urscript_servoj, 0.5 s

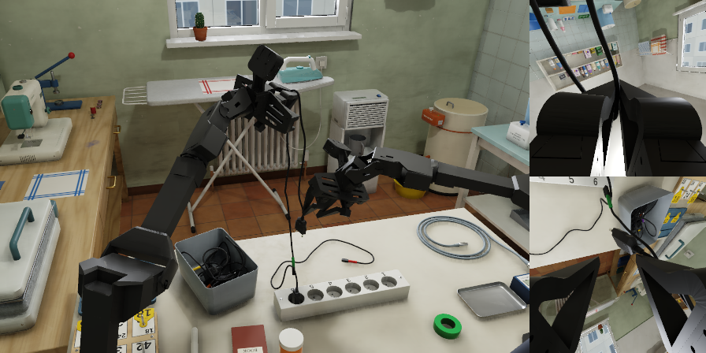R joints 51 20 66 -6 55 50, 439 -22 248, 45 44 -78, -16 90 42, 42. L joints 40 21 44 41 37 -54, 484 13 507, 45 -89 -6, 86 42 30, 0. Camera -299 346 789, 83 -28 -48, -32 -95 1
servoj([0.8956, 0.3541, 1.1588, -0.0962, 0.9533, 0.8718]) # right
rq_move(94) # right
servoj([0.6935, 0.3598, 0.7604, 0.7148, 0.6424, -0.9417]) # left
rq_move(255) # left

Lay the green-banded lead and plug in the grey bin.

servoj([1.0113, 0.5327, 0.9152, -0.2267, 1.3125, 1.0613]) # right
rq_move(112) # right
servoj([0.6346, 0.2918, 0.7191, 0.3963, 0.7044, -1.6057]) # left
